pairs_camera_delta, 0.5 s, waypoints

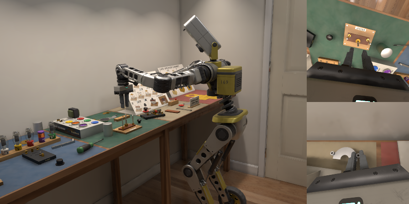R -8 -66 2427, -63 65 43, 39 -22 89, 11. L -166 20 1598, 5 98 21, -61 20 -77, 26. Base. Camera 501, -4 -98 -21

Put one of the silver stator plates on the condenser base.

R: position x=+201 y=-7 z=-8 rotation rx=+1.1 ry=+21.8 rz=+5.0 grip=-5 | L: position x=+0 y=+0 z=+0
